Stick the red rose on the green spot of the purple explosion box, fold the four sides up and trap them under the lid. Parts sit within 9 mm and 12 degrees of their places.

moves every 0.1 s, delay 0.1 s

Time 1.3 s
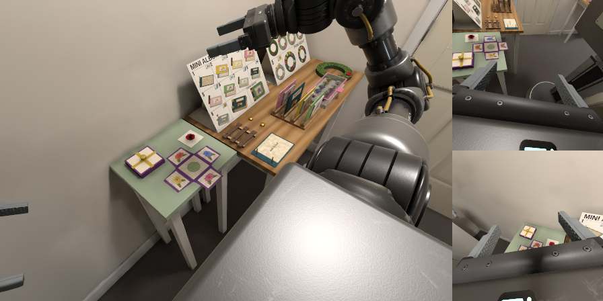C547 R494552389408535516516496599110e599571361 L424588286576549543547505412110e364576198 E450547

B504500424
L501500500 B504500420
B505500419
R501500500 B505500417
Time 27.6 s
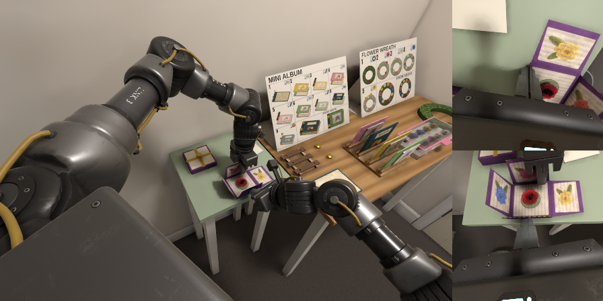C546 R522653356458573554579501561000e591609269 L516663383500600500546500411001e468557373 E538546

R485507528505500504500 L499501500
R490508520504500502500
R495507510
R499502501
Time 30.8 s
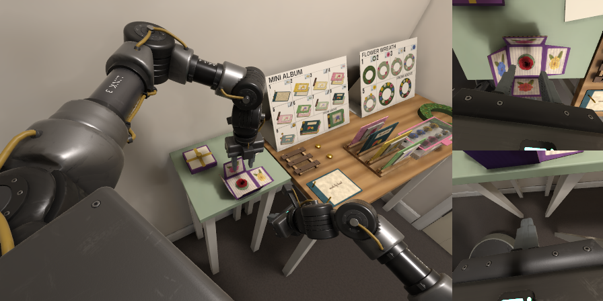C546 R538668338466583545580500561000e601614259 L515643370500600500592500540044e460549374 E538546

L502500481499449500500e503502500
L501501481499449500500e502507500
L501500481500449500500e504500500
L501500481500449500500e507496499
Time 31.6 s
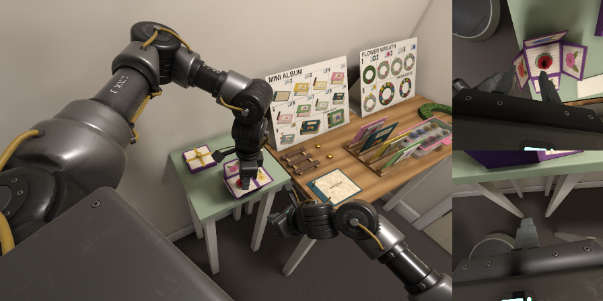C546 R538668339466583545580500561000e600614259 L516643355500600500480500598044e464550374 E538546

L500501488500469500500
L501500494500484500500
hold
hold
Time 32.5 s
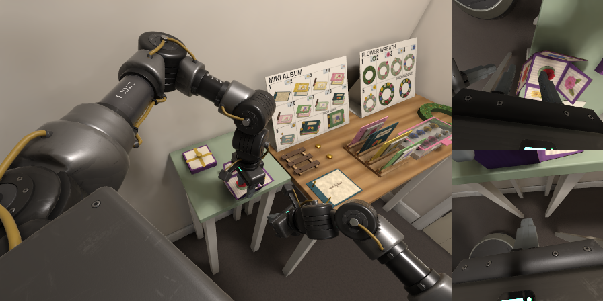C546 R538668339466583545580500561000e601614259 L516652352500600500454500589044e467559374 E538546

L500532499e505519498
L499519499500500500500e502510499
L500506500
L500502500
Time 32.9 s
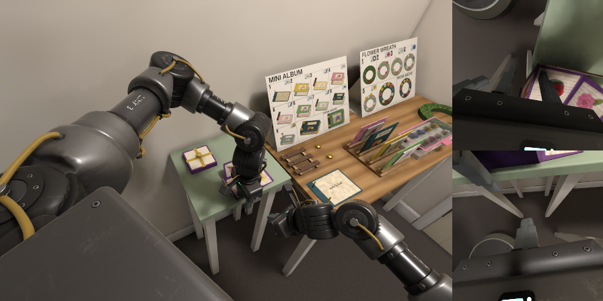C546 R538668338466583545580500561000e601614259 L516663351500600500454500589044e468565373 E538546

hold
hold
L500501502500500500460
L499501504500500500460
L498501506499500499460
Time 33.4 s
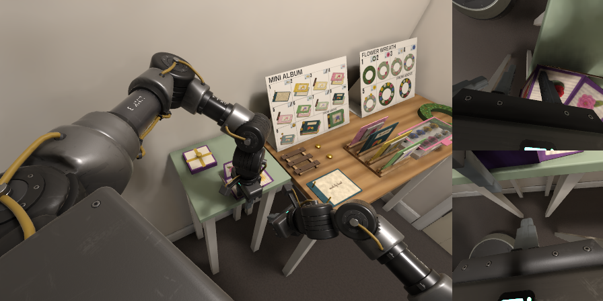C546 R538668339466583545580500561000e601614259 L516663352499600500454499589035e468565373 E538546

L497501506499500499472
L497501505
L498501505
hold
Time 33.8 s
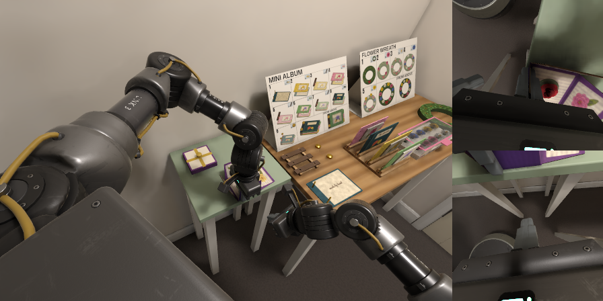C546 R538668339466583545580500561000e601614259 L515663354500600500454501589001e465565373 E538546

hold
L498501502
hold
L499501501
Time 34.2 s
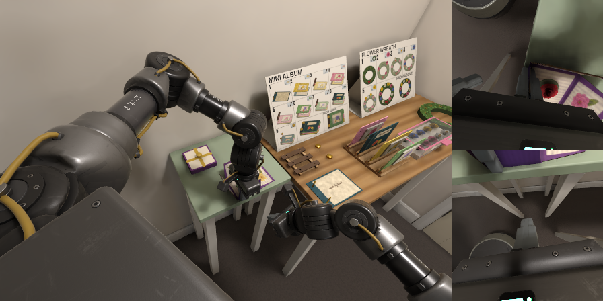C546 R538668339466583545580500561000e601614259 L515663355501600499454501589001e465565373 E538546

hold
hold
L492500501500514501500
L485499503500529500500
L479499506500541500500
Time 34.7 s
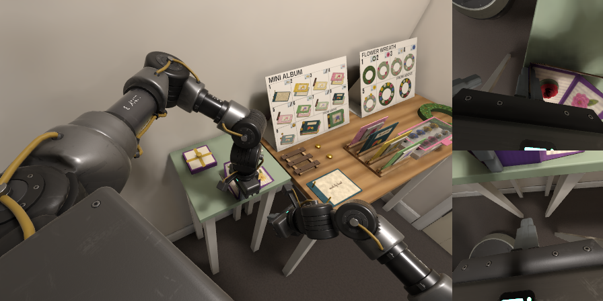C546 R538668339466583545580500561000e600614259 L513663355500600500464500593001e462564374 E538546

L478500510500548500500e482490502
L479500515500552500500
L481500518500554500500
L485500521500553500500
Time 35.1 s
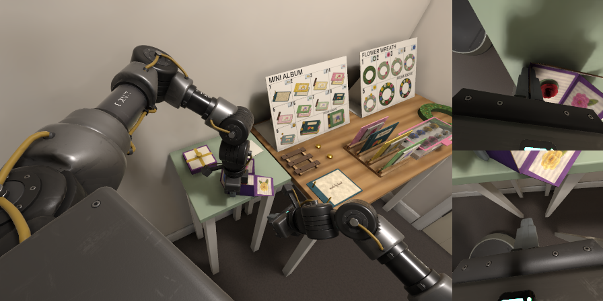C546 R538668339466583545580500561000e601614259 L505663360500600499529501596001e455561374 E538546

R497500502 L488500523501552500500e491491500
R484502510e484500511 L493500521501546500500e496491500
R470501519e473500519 L496501518501538500500e499493500
R472490519501500501500 L497502511500523500500
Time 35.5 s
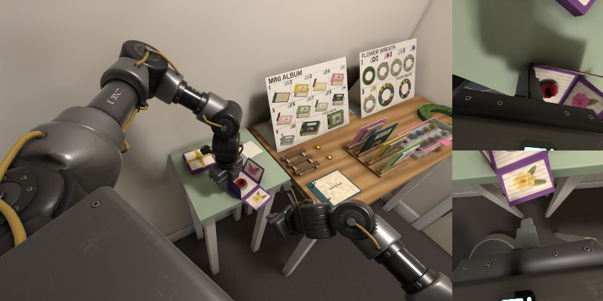C546 R536669340466583545579500561000e598614260 L501664367500600500578500563001e452559374 E538546

R483474515503500502500
R491467513506500504500
R490467518508500506500 L501501498
R487474525508500507500
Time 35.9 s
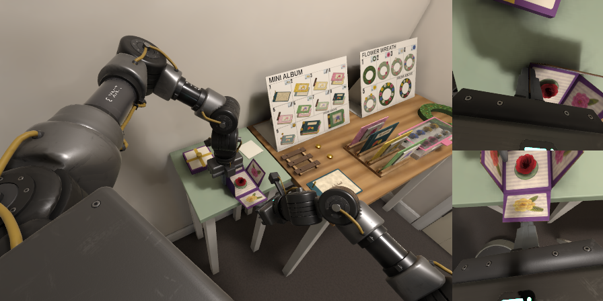C546 R528661346464580547579500561000e593611266 L501663370500600500589500546001e452557374 E538546

R484482530508500506500
R482492533508500506500
R483501533507500505500
R486507527505500504500
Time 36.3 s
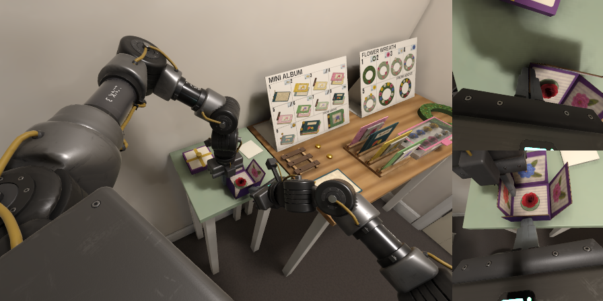C546 R521653359456570556579501561000e587609270 L501663370500600500589500546001e452557374 E538546

R491509520
R496506510502501501500 L501501500500501500500
R499501502501500500500
R506493488498500498500
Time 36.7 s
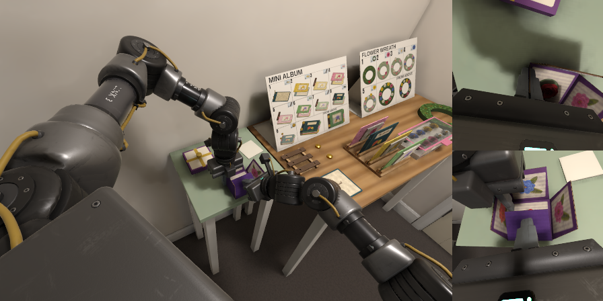C546 R517656366455567559579500561000e583609272 L501663370500600500589500545001e452557374 E538546

R513486476495500497500
R521489462493500495500e525502487
R525497456494500495500 L501501501500501500500
R524504462499500499500 L501500507500510500500e498506500
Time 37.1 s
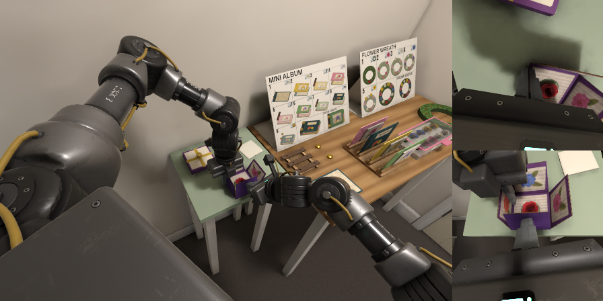C546 R523652355458572555579500561000e592610267 L501663370500600500589500545001e452557374 E538546

R521505474505500504500e518512481 L501499514500520500500e497505500
R517508488511500509500e522526458 L501499520500528500500
R514510498515500512500e514530455 L503500523500533500500
R509513505515500512500 L504501521501532500500
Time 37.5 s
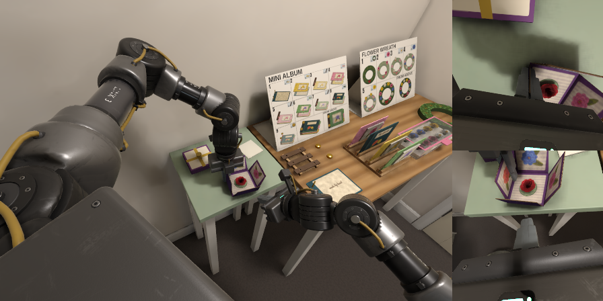C546 R530654347454565560580500561000e601619252 L501663376500600500598500518001e453558374 E538546

R504509511513500510500e499515483 L506501517501528500500e504505500
R501506510508500506500e495511490 L503501511500517500500e500508500
R501503504 L501502505500507500500
R500501500
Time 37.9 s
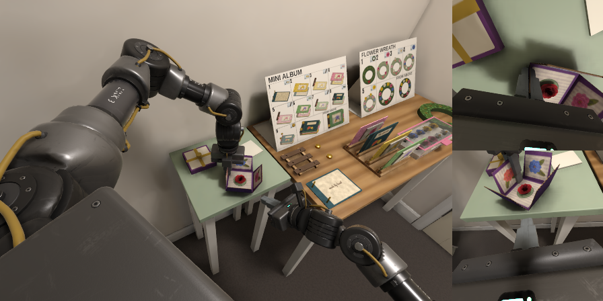C546 R532657350447550569579501561000e600624247 L503663382500600500599500486001e453559374 E538546

R500500500 L500501500
hold
R500500500500500500540 L498501500500500500540
R500500500500500500540 L495500500500500500540
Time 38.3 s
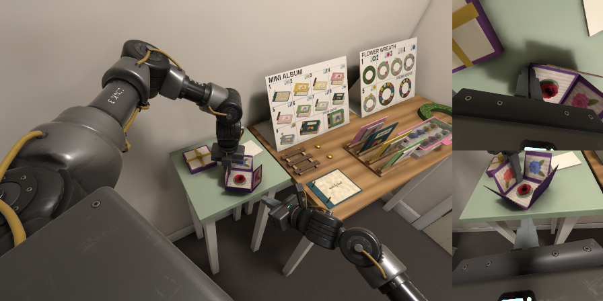C546 R532657350447550569579501561000e600624247 L503663382500600500599500486001e453559374 E538546

R500500500500500500540 L492498501500500500540
R500500500500500500540 L492497501500500500534
R500500500500500500539 L493486501
L496468500
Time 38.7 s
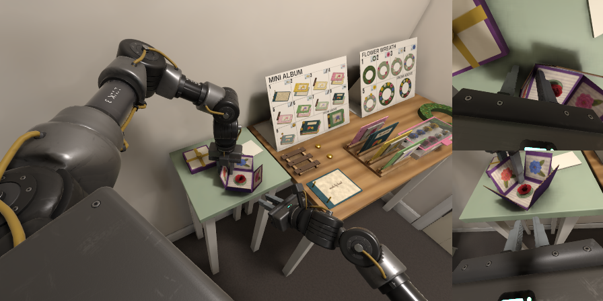C546 R532657350447550569579501561028e600624247 L500663382500600500599500486040e451558374 E538546

L495452502502499499500
R500499499 L489445505505498499500
L472456512511497498500e459472493
L454476522518495496500
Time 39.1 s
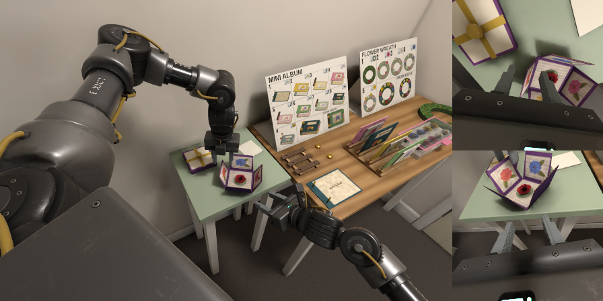C546 R532657350447550569579501561053e600624247 L498647383501600503599500487046e444549374 E538546

L444495525520494495500
L447502524519494494500
L463502517514496496500
L482500508508498498500
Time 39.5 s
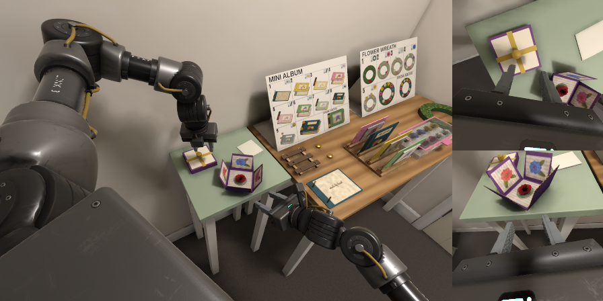C546 R532657350447550569579500561053e600624247 L479641392506596527600496493046e421548368 E538546

hold
L501500500
hold
R499500500 L498500500
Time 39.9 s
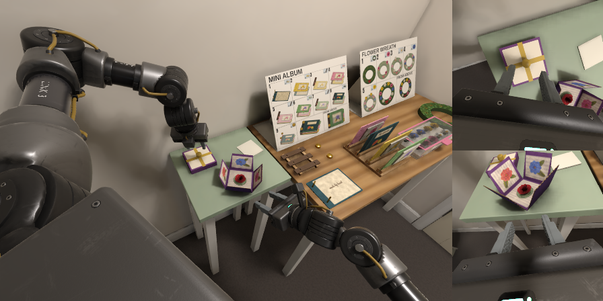C546 R532657350447550569579501561053e600624247 L474641394507594534600494495046e414549366 E538546

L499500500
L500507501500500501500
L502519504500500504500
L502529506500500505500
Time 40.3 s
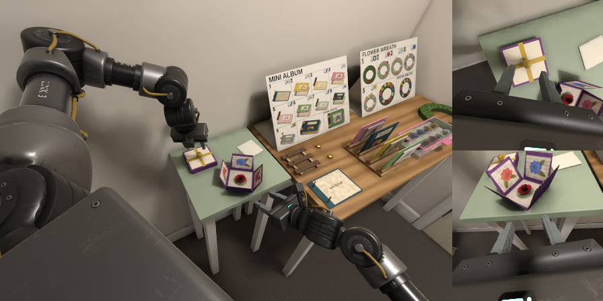C546 R532657350447550569579500561053e600624247 L474642394507594534600494495046e415550366 E538546

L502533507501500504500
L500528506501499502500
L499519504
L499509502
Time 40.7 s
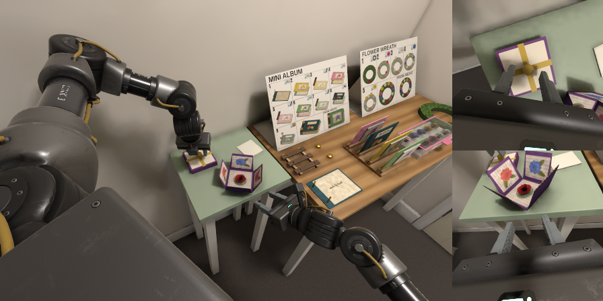C546 R532657350447550569579501561053e600624247 L475654396502594534600500495046e422555369 E538546

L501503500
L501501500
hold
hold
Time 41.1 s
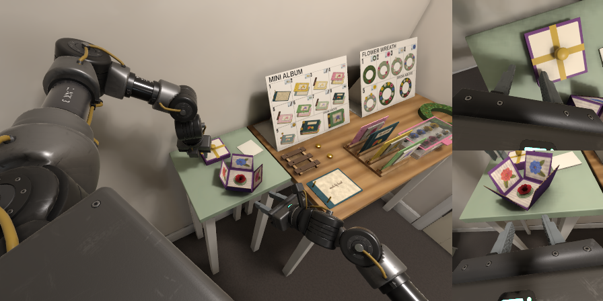C546 R532657350447550569579501561053e600624247 L475656397502594534600500495046e423556369 E538546

L509479505500503501500
L520460512500506502500
L536460521500511504500
L543475525500513506500
